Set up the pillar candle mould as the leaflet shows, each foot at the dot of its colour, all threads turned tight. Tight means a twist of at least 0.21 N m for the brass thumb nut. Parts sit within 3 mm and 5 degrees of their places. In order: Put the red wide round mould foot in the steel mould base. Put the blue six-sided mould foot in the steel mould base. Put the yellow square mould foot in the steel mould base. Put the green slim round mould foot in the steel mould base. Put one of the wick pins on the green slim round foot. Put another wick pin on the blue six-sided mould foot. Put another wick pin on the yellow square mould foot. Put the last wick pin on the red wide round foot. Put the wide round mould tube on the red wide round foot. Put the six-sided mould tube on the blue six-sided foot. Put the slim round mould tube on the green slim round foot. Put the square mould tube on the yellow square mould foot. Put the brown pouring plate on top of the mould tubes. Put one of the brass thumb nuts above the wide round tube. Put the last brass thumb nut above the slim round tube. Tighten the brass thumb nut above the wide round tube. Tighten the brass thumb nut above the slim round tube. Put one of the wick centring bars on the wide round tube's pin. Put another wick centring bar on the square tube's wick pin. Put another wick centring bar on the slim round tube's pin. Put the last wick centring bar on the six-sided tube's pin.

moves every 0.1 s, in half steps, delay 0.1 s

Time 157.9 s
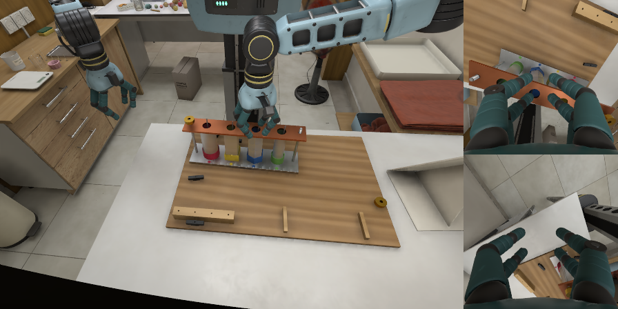C550 R416605386500600501556499583046t519469631i519531631m481530631r481470631e382537453 L515606358499600499402499481023t519520631i519480631m481480631r481520631e588536361

L634522452500492498500
L634520452502492498500
L634520452502492498500
L633520450500492498500
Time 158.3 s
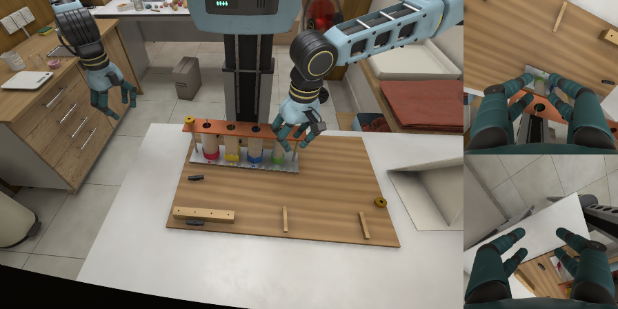C550 R416605386500600501556499583046t519469631i519531631m481530631r481470631e382537453 L538610349499600500403499476023t519520631i519480631m481480631r481520631e607537371

L633520450500494498500
L631520450500494498500e553496558
L631520450500492498500
L631520450500492498500
